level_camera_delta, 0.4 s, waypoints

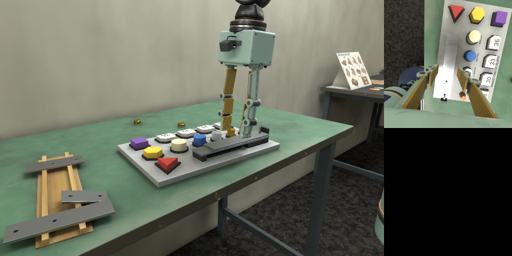R 118 217 694, -8 100 -5, -56 0 83, 66. Base. Camera 1153, 0 31 95, 100 0 0

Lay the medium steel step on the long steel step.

R389489398502504497500 B500500500
